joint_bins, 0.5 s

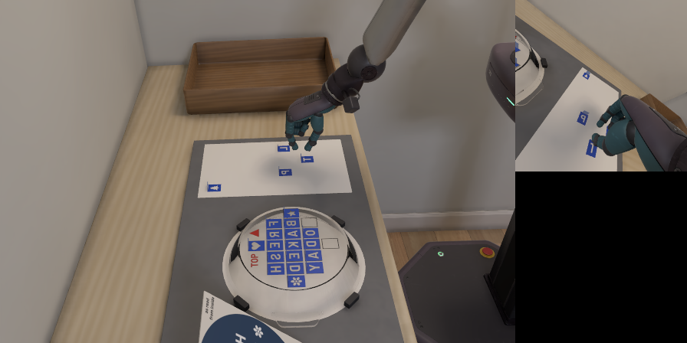R joints -14 46 -11 113 8 -18 7, 568 31 74, 7 -1 -100, 99 -11 7, 4, tips 15 33 124, 15 61 126, 7 43 74, -10 40 66, -21 39 59. Torso joints 756. Base. Camera 636 947 750, 3 -77 -63, -100 0 -4

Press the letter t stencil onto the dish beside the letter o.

141 147 135 123 118 114 129 12 128 128 128 128 128 128 128 128 128 128 128 128 128 128 128 128 128 128 128
